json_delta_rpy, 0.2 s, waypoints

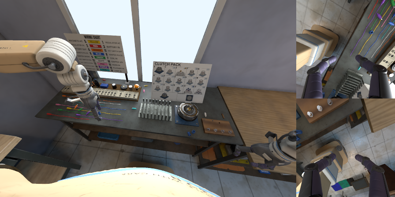R 234 -409 929, 2 0 -100, -47 -88 -1, 50, tips 0 -34 146, 0 33 147. L 333 298 1002, 0 0 -100, 87 50 0, 50, tips 0 34 146, 0 -33 147. Base. Head 8 49. Camera 93 9 1440, 64 9 -76, 14 -99 0

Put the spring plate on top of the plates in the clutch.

{"right": {"position": {"x": -15.3, "y": -10.1, "z": -7.5}, "rotation": {"roll": 0.3, "pitch": 1.6, "yaw": -1.5}, "thumb": {"thumb_x": 0.0, "thumb_y": -0.3, "thumb_z": -0.2}, "index": {"index_x": 0.0, "index_y": 0.1, "index_z": -0.1}}, "left": {"position": {"x": 0.2, "y": 0.2, "z": -0.2}, "thumb": {"thumb_x": 0.0, "thumb_y": 0.4, "thumb_z": 0.1}, "index": {"index_x": 0.0, "index_y": -0.3, "index_z": 0.0}}}
